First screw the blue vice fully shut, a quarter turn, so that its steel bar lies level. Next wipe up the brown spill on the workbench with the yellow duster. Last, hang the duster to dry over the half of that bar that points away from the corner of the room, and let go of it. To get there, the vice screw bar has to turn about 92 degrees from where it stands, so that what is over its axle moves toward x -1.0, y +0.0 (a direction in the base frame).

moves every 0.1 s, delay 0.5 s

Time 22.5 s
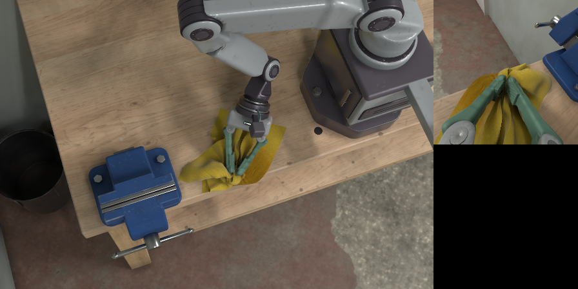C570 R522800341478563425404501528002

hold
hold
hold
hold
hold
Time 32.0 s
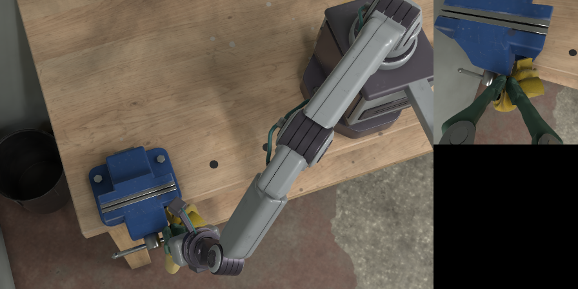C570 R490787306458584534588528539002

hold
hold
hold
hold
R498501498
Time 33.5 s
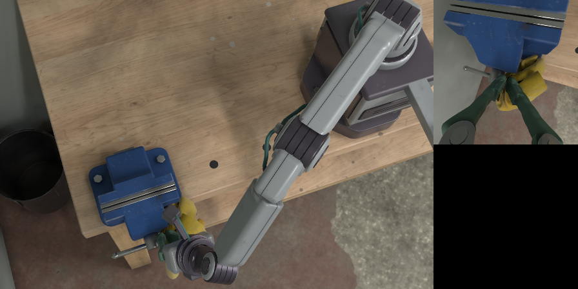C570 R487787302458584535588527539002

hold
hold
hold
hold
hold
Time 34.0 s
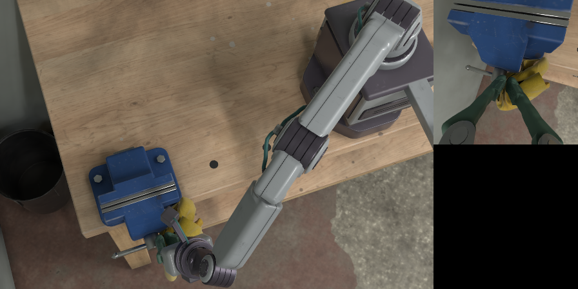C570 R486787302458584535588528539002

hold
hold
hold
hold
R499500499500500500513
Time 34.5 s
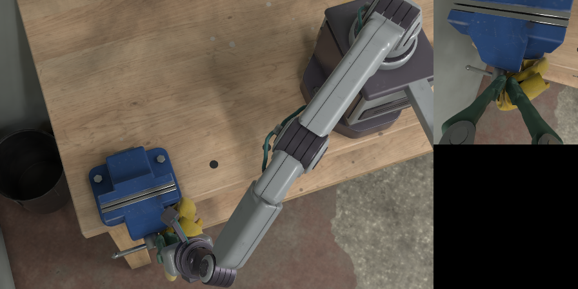C570 R486787302458584535588528539002

R498499499500500500525
R498499500
R498499500
R498499499
hold
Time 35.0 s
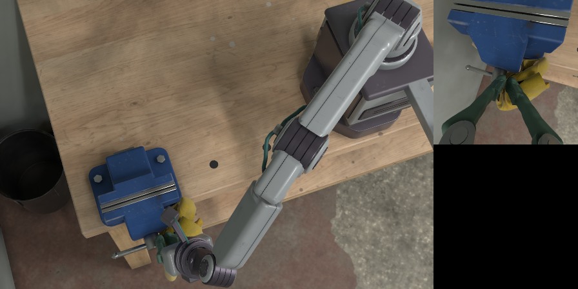C570 R486787301458584535588528539008

hold
hold
hold
hold
hold
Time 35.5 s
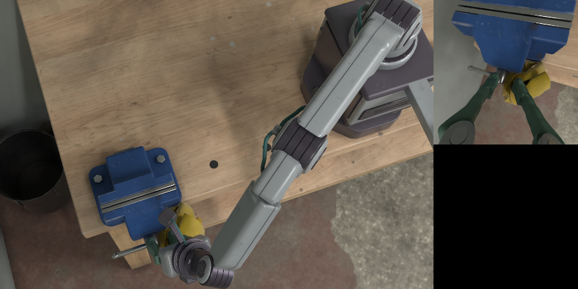C570 R485786301458584535588527539027

hold
hold
hold
hold
hold
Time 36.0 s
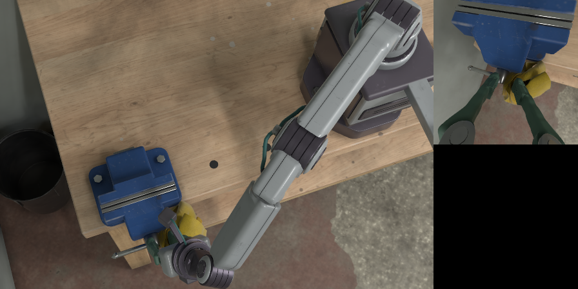C570 R485786301458584535588528539027

R499496503
R499491506
R499484504
R501477501501498500508
R508471498505494500500
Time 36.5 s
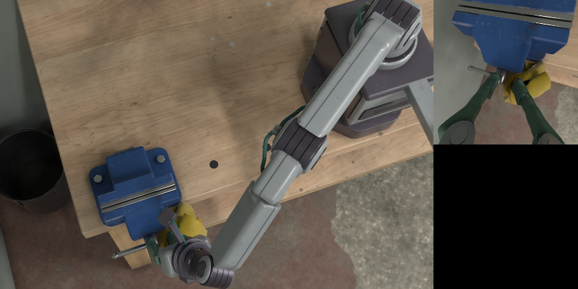C570 R485786301458584535588528539027

R514469495508490500516
R517469494510488500500
R517470494510488501507
R517471494510488501500
R516474495510489501500
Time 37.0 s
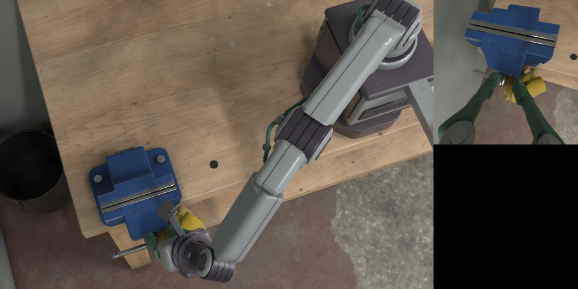C570 R487774302456582536585526546038

R510484497506494500500
R503495499502498500500
hold
hold
hold
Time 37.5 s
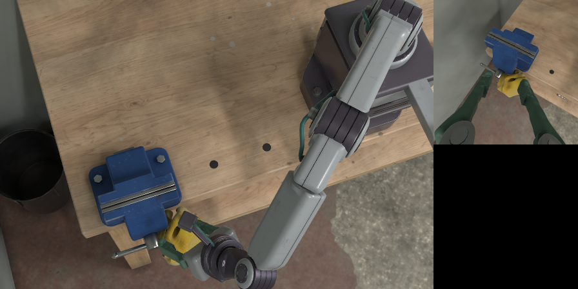C570 R496760299447575539573518566050

hold
hold
hold
hold
hold
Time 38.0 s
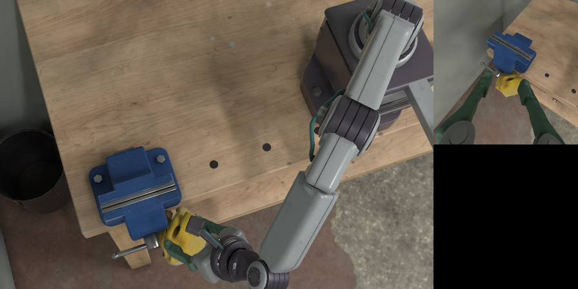C570 R496759299446575539572517567050

hold
hold
hold
hold
hold
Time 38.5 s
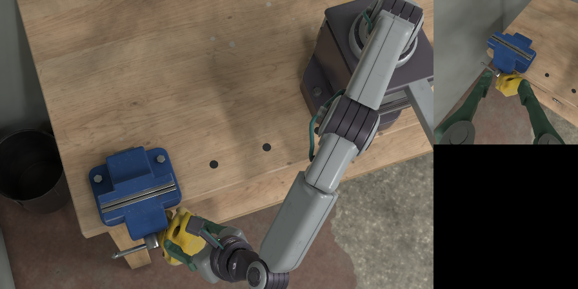C570 R496759299446575539572517567050

hold
hold
hold
hold
hold
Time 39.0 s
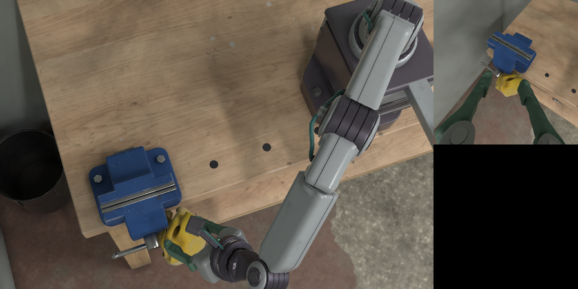C570 R496759299446575539572517567050

hold
hold
hold
hold
hold
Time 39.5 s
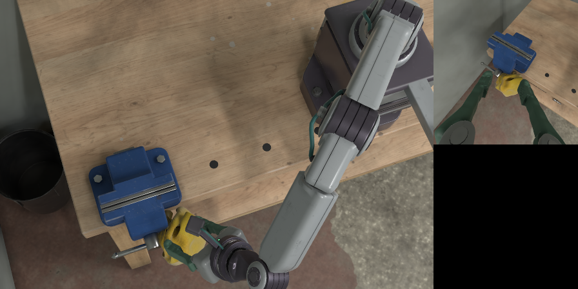C570 R496759299446575539572517567050

hold
hold
hold
hold
hold
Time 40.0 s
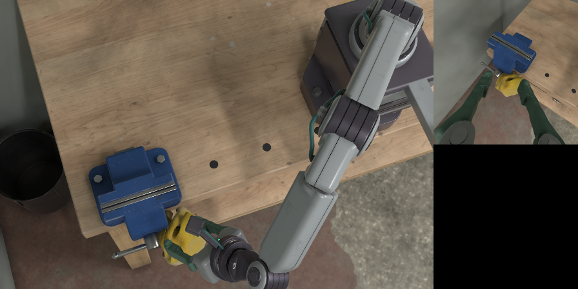C570 R496759299446575539572517567050

done
